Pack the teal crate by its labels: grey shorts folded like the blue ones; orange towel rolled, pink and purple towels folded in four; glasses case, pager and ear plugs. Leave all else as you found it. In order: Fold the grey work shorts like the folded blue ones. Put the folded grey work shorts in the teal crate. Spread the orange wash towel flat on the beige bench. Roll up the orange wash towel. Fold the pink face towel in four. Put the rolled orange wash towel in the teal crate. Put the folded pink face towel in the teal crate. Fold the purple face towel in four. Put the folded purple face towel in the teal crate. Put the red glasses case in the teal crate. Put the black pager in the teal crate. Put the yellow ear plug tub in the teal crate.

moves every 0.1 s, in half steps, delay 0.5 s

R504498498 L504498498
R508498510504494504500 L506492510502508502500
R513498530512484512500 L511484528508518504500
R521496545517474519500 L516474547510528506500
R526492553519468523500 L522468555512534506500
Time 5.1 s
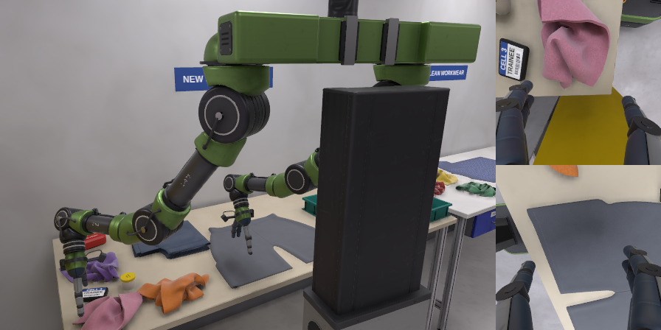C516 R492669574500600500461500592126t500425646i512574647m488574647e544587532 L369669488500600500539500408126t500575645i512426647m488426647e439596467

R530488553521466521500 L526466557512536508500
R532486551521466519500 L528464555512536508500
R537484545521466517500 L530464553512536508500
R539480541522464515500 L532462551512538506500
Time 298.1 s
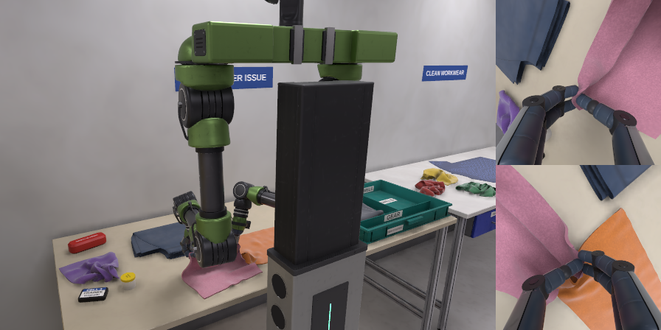C516 R484677588480593532511469595000t500498639i512508645m488510646e567616534 L444675560478589539573542446000t500505640i512492644m488492644e474615468

Rt500490508i500503504m500503504
Rt500492507i500501503m500501503
Rt500504498i500492496m500492496 L502498498500500502500
Rt500516490i500481490m500481490
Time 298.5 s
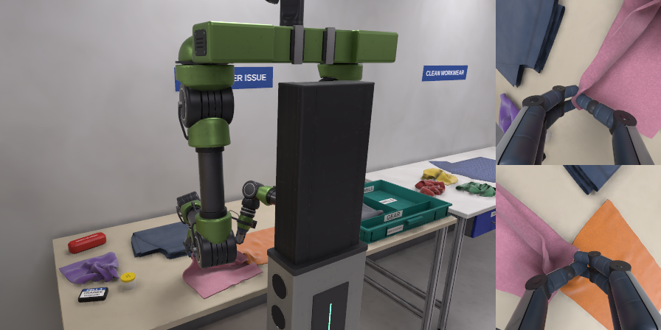C516 R488675588479591536520468593000t500503637i512502642m488502642e571615531 L445675560477589539572542445000t500505640i512492644m488492644e474615467

Rt500519487i500479488m500479488
R504498498500502500500t500522485i500477486m500477486 L502500496
R516496497494512502500t500512492i500487492m500487492 L507500484504502504500
R530492497488524504500t500497501i500500498m500500498 L513500472508506506500
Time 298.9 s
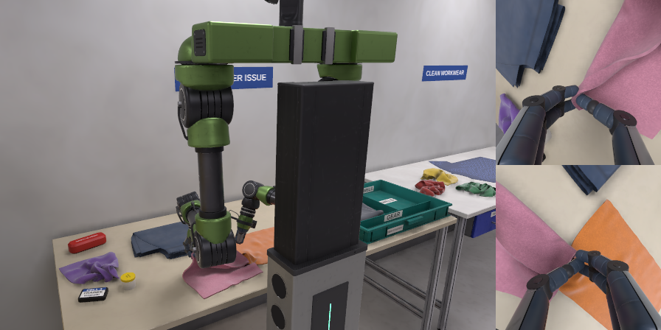C516 R488675588479591536520468593000t500500642i512504647m488505647e571615531 L445675561478589539572542445000t500505640i512492644m488492644e474615467

R542488495484532505500t500479505i500517502m500517502 L519502463510508510500
R548488496482536505500t500487505i500509502m500508502 L521502459510508510500
R548486496482536503500t500480505i500514502m500514502 L521502459510508512500
R548488496482536503500t500492502i500505501m500505501 L521502459510508512500
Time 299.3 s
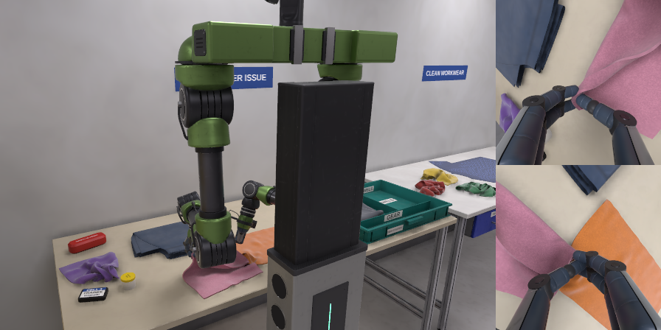C516 R488675588479591536520468592000t500503640i512501645m488501645e571615531 L445675561477589539572543445000t500505640i512492644m488492644e474615467

R546488498482536503500t500487501i500512500m500512500 L519502461510508512500
R542488497484534503500t500483500i500517500m500518500 L521504459510508512500
R530492497488524504500t500485500i500516500 L523510457510508510500t500479487
L526518451510508510500
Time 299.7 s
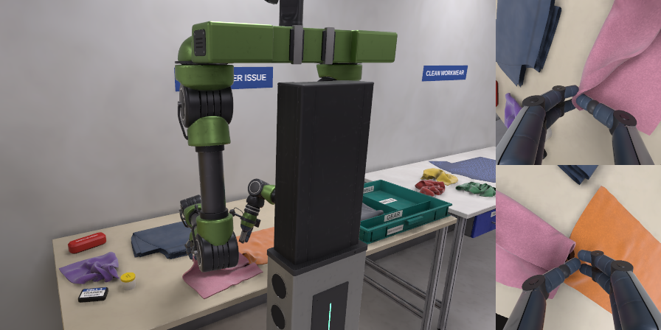C516 R493673588481593532535476591002t500491644i512510646m488510646e574615528 L447675556474586544568548445000t500505640i512492644m488492645e477613459

R508498498t500496500 L528524449510506510500
R504498498500502500500 L528526449508506510500
L528528449508506510500
R500500500 L528528449508506510500
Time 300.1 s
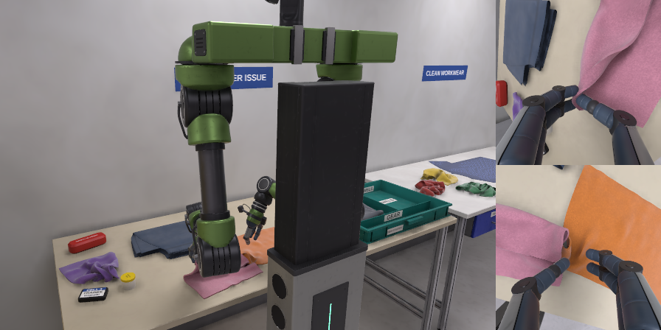C516 R501671587485596526553486584030t500476646i512522647m488522647e576614524 L451675550471582549562555444000t500505640i512492644m488492645e478610449

L526528453506506508500
L523530457502506506500
L521530461
L519530465500504502500
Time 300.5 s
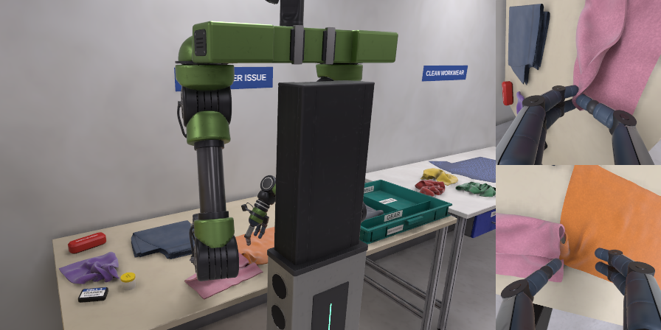C516 R503671587486596524558489581049t500466646i512533647m488533647e576614522 L455679542468578554556562445000t500505640i512492644m488492645e477606439

L519530465498504502500
L519528467
L515518476
hold
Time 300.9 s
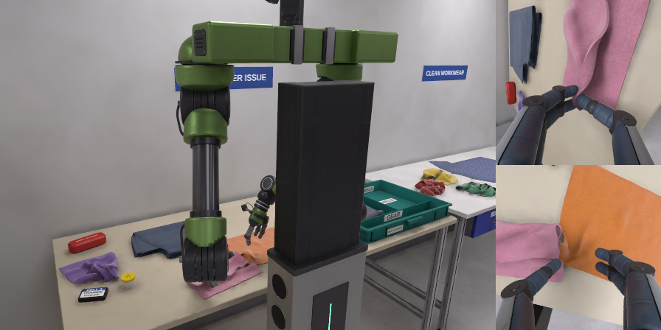C516 R503671587486596524558488581050t500466646i512533647m488533647e576614522 L459684534466574558551566445000t500505640i512492644m488492645e471601430

hold
hold
hold
hold
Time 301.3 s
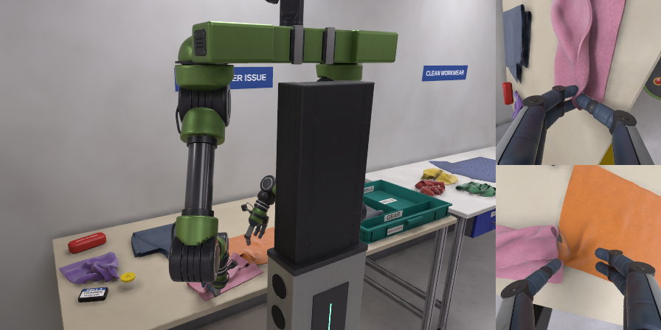C516 R503671587486596524558488581050t500466646i512533647m488533647e576614522 L462689528466574558550566444000t500505640i512492644m488492644e465600428

hold
L500500500
L500500502
hold
hold
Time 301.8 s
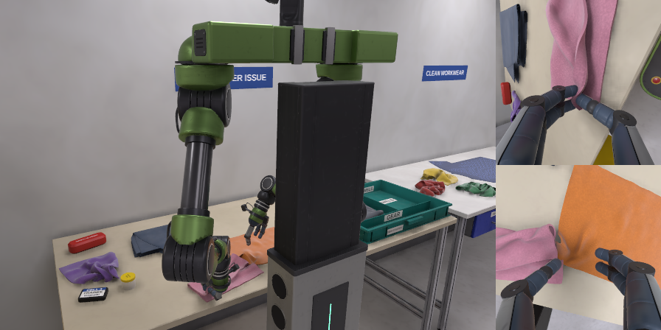C516 R503671587486596524558488581050t500466646i512533647m488533647e576614522 L463690527466574558549566443000t500505640i512492644m488492644e464600428

L500500500
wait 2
R494506494502486496500
R488512488504474494500
R483518483506464490500
R483520481506460490500
R481520483506458490500
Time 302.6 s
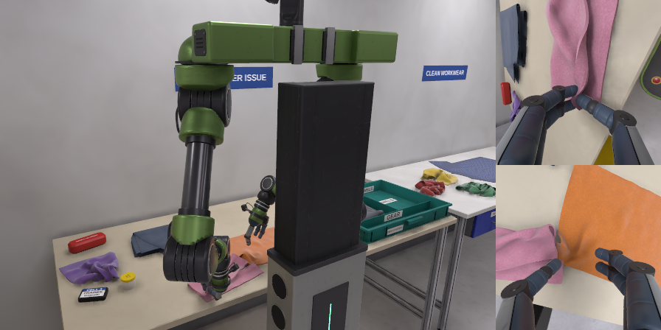C516 R503671587486596524558488581050t500466646i512533647m488533647e576614522 L462690527466574558549566443000t500505640i512492644m488492644e465600428

R481520481506456490500
R481520481506456490500
R481518481506456490500
R481518481506458490500
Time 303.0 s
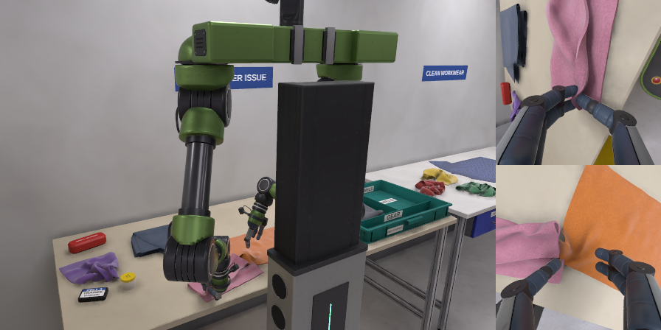C516 R501673585486596524546484588050t500466646i512533647m488533647e576614524 L462690527466574558549566444000t500505640i512492644m488492644e465600428

R481520481508458490500
R481520481508458490500
R481520481506458488500
R483524483502458488500
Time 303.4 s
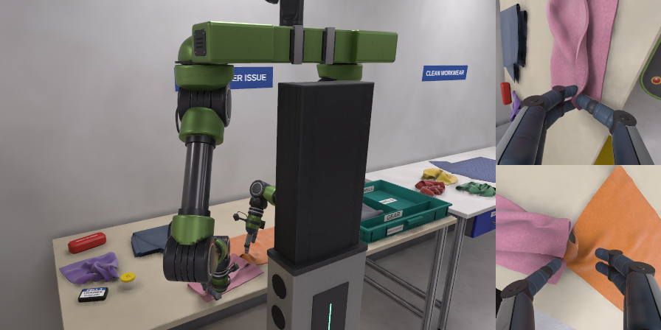C516 R498676583485596525522479595050t500466646i512533647m488533647e574615527 L462690527466574558549566443000t500505640i512492644m488492644e465600428

R484526485500458488500
R486530490498460486500
R488530490496460486500
R488532490496460486500
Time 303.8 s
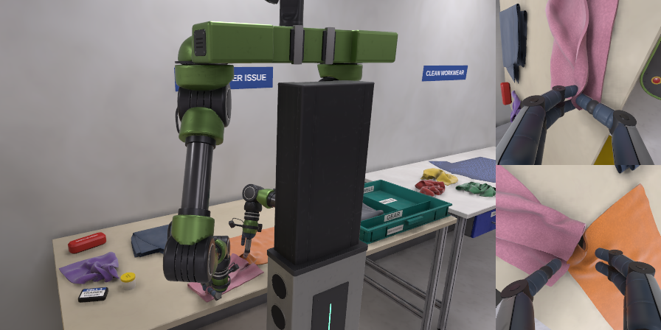C516 R494680579485596525495474596050t500466646i512533647m488533647e571615531 L462690527466574558549566443000t500505640i512492644m488492644e465600428

R488532490494462486500
R492532492492470488500
R496530498488480490500
R498528500486488490500
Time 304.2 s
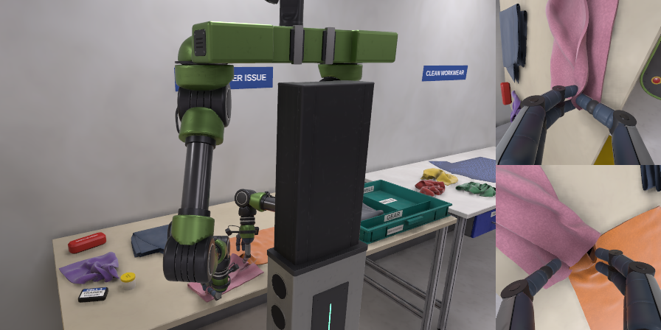C516 R492684577486596523474474593050t500466646i512533647m488533647e567616534 L462690527466574558549566444000t500505640i512492644m488492644e465600428

R500526500486494490500t500501500i500499500m500499500
R502518498490496492500t500508498i500493499m500494499
R504510494494498496500t500517495i500486497m500487497
R504504494t500528490i500478494m500478494
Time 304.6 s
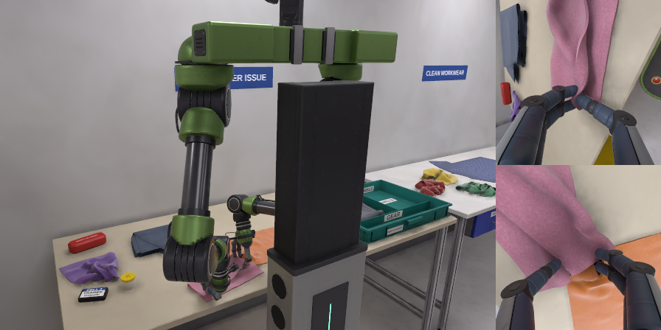C516 R490690576490598516453481586050t500466646i512533647m488533647e560615539 L462690527466575558549566443000t500505640i512492644m488492645e465600428

R506502492t500531487i500475491m500474491
R506500492t500521492i500481494m500481494
R506500492t500508499i500490498m500490498
R506500492t500502502i500495500m500496501
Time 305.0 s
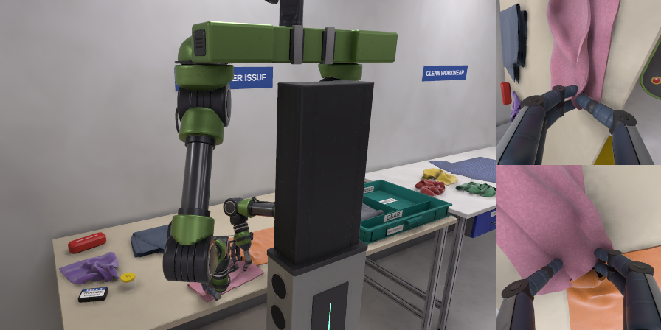C516 R490693576495599510450489586037t500474644i512527646m488527646e555615542 L462690528466575558550566443000t500505640i512492644m488492645e465600428

R506500492t500499502i500497500m500498501
R506500492t500498502i500497500m500499501
R506502490t500500501m500498500
R506502490t500505499i500492498m500493498
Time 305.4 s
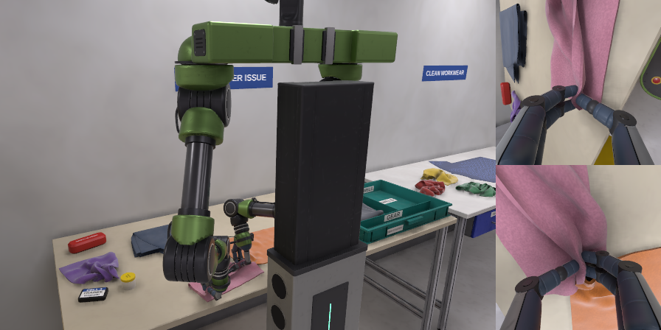C516 R491694575495599509450489586001t500493638i512512642m488511641e556615541 L462690528466574558550566444000t500505640i512492644m488492644e465600428

R506502490t500510497i500489497m500490497
R506500492t500519490i500482492m500483493
R506500492i500482492m500483493
Rt500516491i500483493m500485494
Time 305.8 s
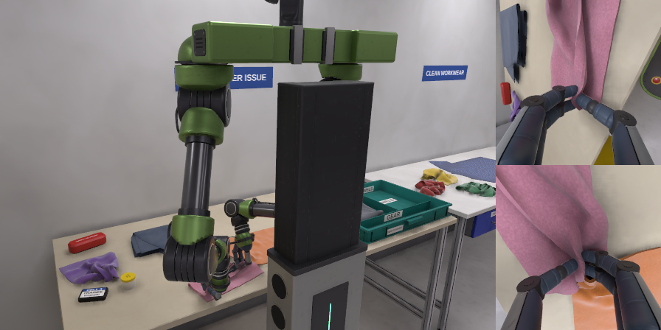C516 R491694573495599509450489586003t500491641i512512644m488511644e557615540 L462690528466575558550566444000t500505640i512492644m488492644e465600428

Rt500513493i500486494m500488495
Rt500511495i500488495m500490496
Rt500514493i500486494m500488495
Rt500521487i500479490m500481491
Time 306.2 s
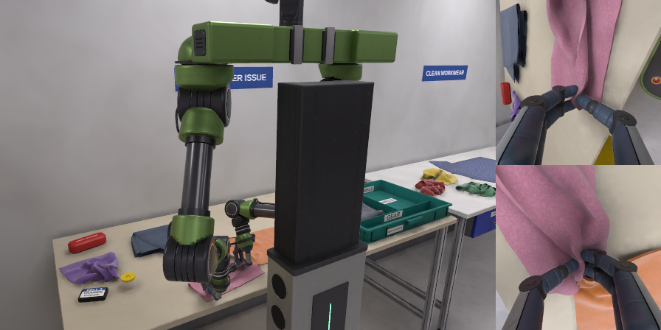C516 R492694572495599509450489586000t500493641i512510644m488509644e558615540 L462690527466575558549566443000t500505640i512492644m488492644e465600428

Rt500522486m500480490
R502502500i500478489
Rt500522486
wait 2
R504494498504502502500
R506486496508502506500
R508480496512504508500
R510478496514504508500
R508476496514504508500
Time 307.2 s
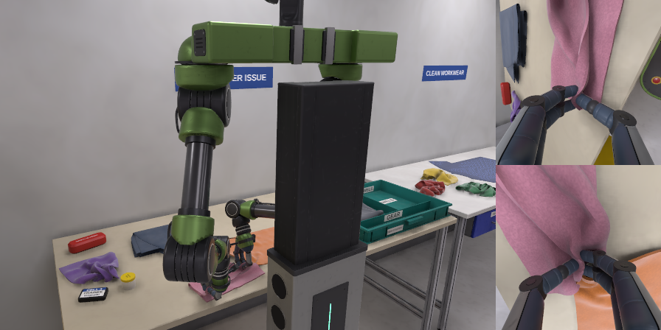C516 R492694572494599509450489586000t500493641i512510644m488508644e559615539 L462690527466575558549566443000t500505640i512492644m488492644e465600428

R508478496514504508500
R506482498
hold
hold
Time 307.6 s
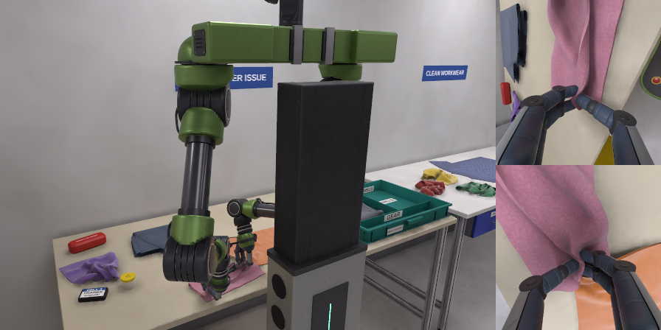C516 R493691571491599515452483586000t500494641i512510644m488508644e563616537 L462690528466575558550566443000t500505640i512492644m488492644e465600428

hold
hold
R512498494502496502500
R524498491506492502500 L498500500
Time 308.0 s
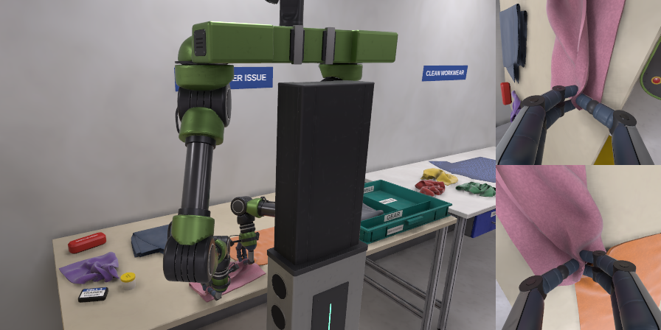C516 R494688571488597520454476585000t500494641i512510644m488508644e567616535 L462690527466574558549566444000t500505640i512492644m488492644e465600428

R532498489508490502500
R536498489510488502500 L498498500
R538498487510488500500 L498498500
R536498487508488500500
R532504487506488500500 L496502500
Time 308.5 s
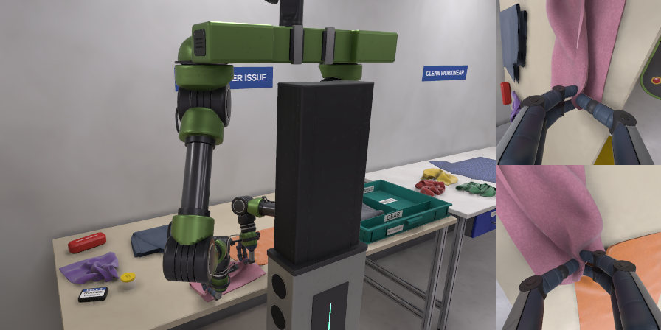C516 R495688570487597522453475584000t500494641i512510645m488508644e569615533 L462690528466575558550566443000t500505640i512492644m488492644e465600428

R528510487504488498500 L496504500
R524514487504488498500 L494504500
R524516487504490496500 L494504500
hold
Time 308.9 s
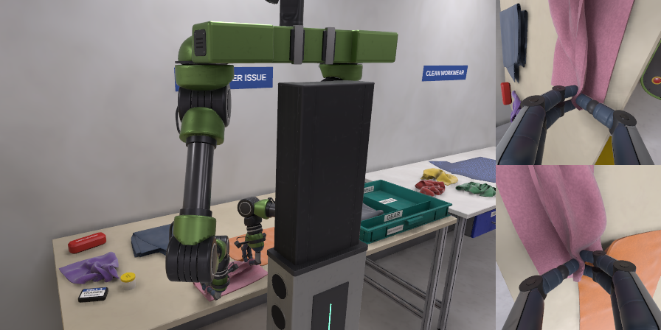C516 R501687568485595526447470580000t500494641i512510645m488508644e576615530 L462690528467574558549566444000t500505640i512492644m488492644e466600428

hold
R508504500500498498500 L498502496
hold
hold
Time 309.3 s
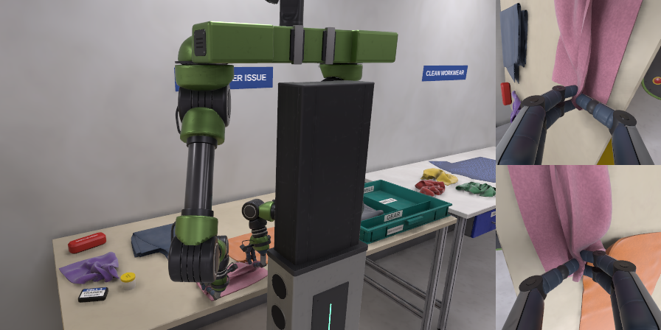C516 R504689566484595526443469576000t500494641i512510645m488507644e579614529 L461690528467574558549566444000t500505640i512492644m488492644e467600428

hold
R508500500t500520489i500481491m500483492 L498498494t500481489i500518491m500519491
R510498496t500507497i500491496m500494497 L500494494t500493497i500507496m500508496
R512498494t500491503i500506501m500508502 L500492492t500510504i500493501m500494501
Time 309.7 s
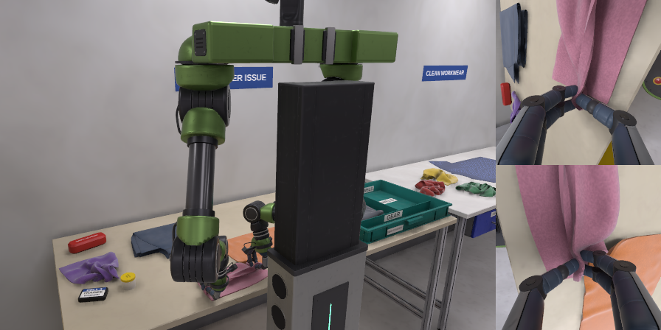C516 R505690565484595527440469574000t500494641i512510645m488507644e580614529 L461690529467574558549566444000t500505640i512492644m488492644e468600428

R512498492t500488505i500508502m500510503 L500492492t500513505i500491502m500491502
R510496492t500477504i500517501m500520502 L500492492t500523505i500483502m500482502
R506492492500502500500t500489502i500508501m500508501 L502488496t500511502i500492501m500492501
R504480494504508506500t500489500i500510500m500511500 L504476496500498498500t500511500i500489500m500489500
R504468496508514510500t500497500i500503500m500504500 L504464494500494494500t500502500i500497500m500497500
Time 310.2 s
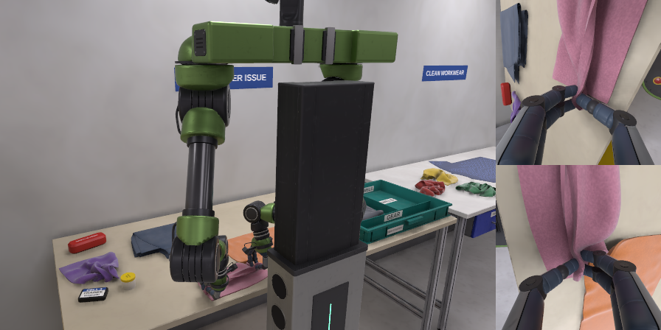C516 R506690565484595527440469574002t500492641i512512645m488509645e581614528 L461690528467574558549566444000t500507641i512490645m488490645e468600428

R502458498510520514500t500492500i500509500m500509500 L506454494498492492500t500506500i500493500m500492500
R502454498509522516500t500497500i500504500m500504500 L504452494498490490500t500503500i500496500m500496500
R500458504503530518500t500495500i500506500m500506500 L500458502498484486500t500505500i500495500m500495500
R500464510497536518500t500497500 L494468512499476482500
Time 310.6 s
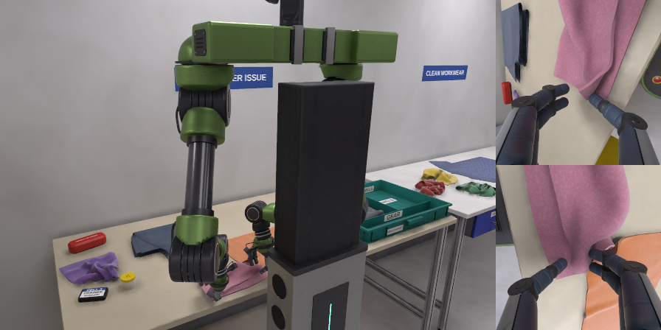C516 R507689564484595527441469574032t500475646i512523647m488523647e582614528 L461688527466574558550566444029t500524646i512478647m488478647e467600427

R497470516493542518500t500497500i500503500 L489474520499470478500i500497500m500497500
R497472518491544516500t500498500i500502500m500502500 L487478524497468476500t500502500i500497500m500497500
R495472520491544518500 L487478524497468476500i500498500m500498500
R495472520489544518500t500499500 L487478526497468476500t500502500i500498500m500498500
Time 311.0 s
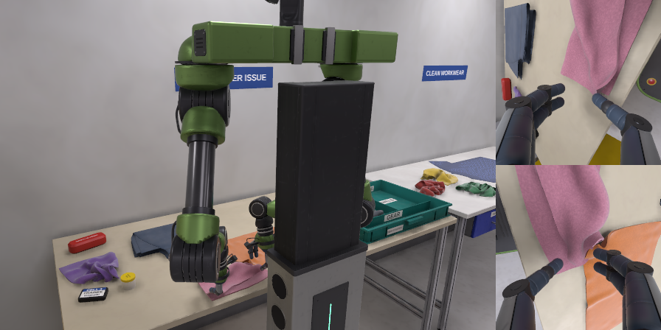C516 R507682564480592533452461579045t500468646i512530647m488530647e587612526 L462681526467576556555563445041t500530646i512472646m488471647e468598425

R495474518489544518500t500499500i500501500m500501500 L487478524497468476500
R497474518489544518500t500499500m500501500 L485480524497468476500t500502500i500498500m500498500
R497474518491544518500t500499500i500501500 L485480524497468476500
R497474518491544516500t500499500i500501500m500501500 L485480524497466476500t500502500i500498500m500498500
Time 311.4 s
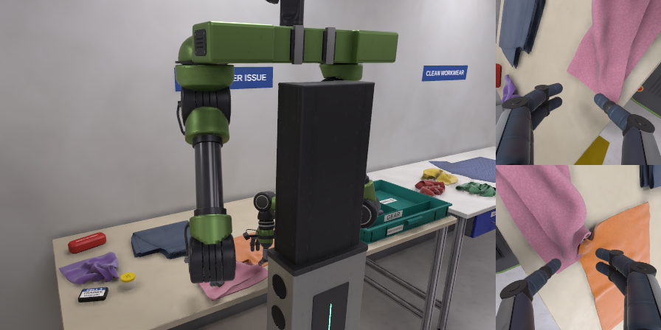C516 R507677566479591535475461588051t500465645i512534647m488534647e590611523 L460677529468581549570555455047t500533646i512468646m488468647e477599427

R495472518491544516500t500499500i500501500m500501500 L485478524497466474500
R495472518489544518500t500499500i500501500 L485478524497466474500t500502500i500498500m500498500
R495474518489544518500t500499500i500501500m500501500 L485478524497468476500
R497476516489542518500 L487480522497470478500
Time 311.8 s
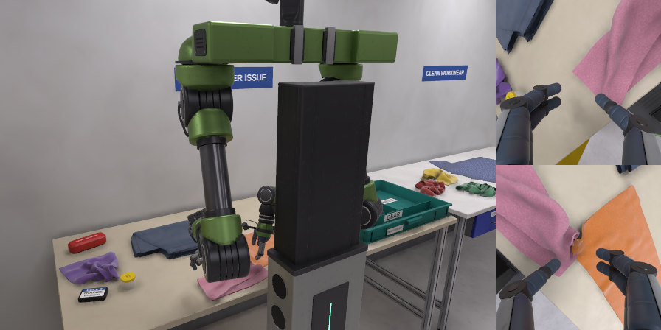C516 R506673569479591535505465594053t500464645i512534647m488534647e590611519 L458674533472587542586542470051t500535646i512466646m488466647e484603435

R498482512494532512500 L492486514499478484500
hold
L498498502
hold
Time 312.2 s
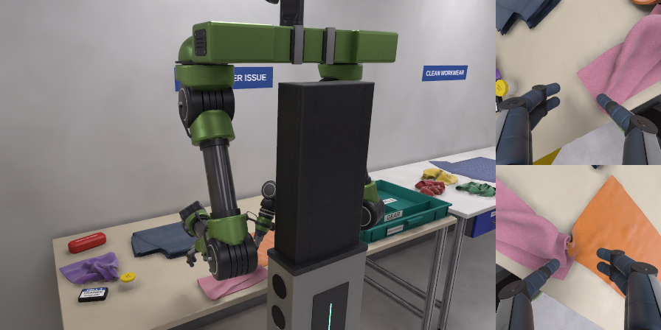C516 R505668572479591535531472591055t500464645i512535646m488535647e590610516 L456670537477591535595529486055t500536646i512465646m488465647e487606442

hold
hold
B500497500
B502490500
